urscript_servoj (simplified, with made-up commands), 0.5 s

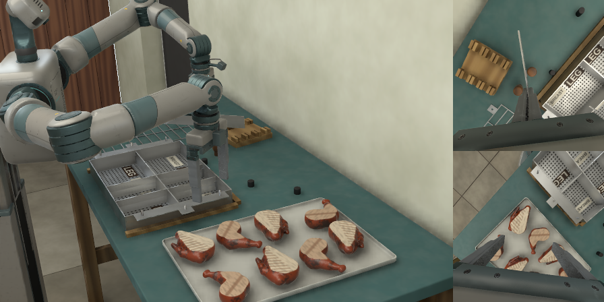R joints 114 66 -106 102 -79 94 -111, 561 -452 198, 0 0 -100, 56 83 0, 128. L joints 114 39 -117 107 -76 73 37, 590 214 140, 2 0 -100, -42 -91 -1, 2. Torso joints 770. Base. Camera 491 -1889 929, 7 91 -40, 99 -10 -5
right: servoj([1.9945, 1.1443, -1.8557, 1.7723, -1.3852, 1.6341, -1.9334])
right: rq_move(0)
left: servoj([1.9911, 0.6820, -2.0426, 1.8704, -1.3331, 1.2820, 0.6495])
left: rq_move(250)
set_torso([0.770])
set_base([0.000, 0.000, 0.0000])

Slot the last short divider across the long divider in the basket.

right: servoj([1.9943, 1.1447, -1.8558, 1.7727, -1.3859, 1.6333, -1.9335])
left: servoj([2.0743, 0.5023, -2.0314, 2.2600, -1.3675, 1.1553, 1.7078])
left: rq_move(254)
set_base([0.000, 0.000, 0.0001])
